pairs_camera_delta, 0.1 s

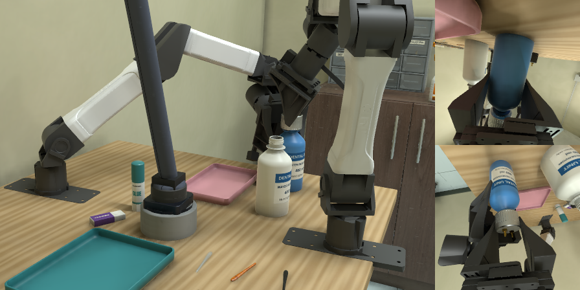R 160 -56 1055, -52 74 43, -37 26 -89, 44. L 154 26 1085, 35 60 -72, 92 -10 37, 63. Camera 403, 3 -96 -29

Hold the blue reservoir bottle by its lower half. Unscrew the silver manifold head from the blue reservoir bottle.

R: position x=+0 y=+0 z=+0 rotation rx=+0.2 ry=-2.9 rz=-0.9 grip=-10 | L: position x=+0 y=+0 z=+0 rotation rx=+0.0 ry=+0.1 rz=-0.1 grip=-10
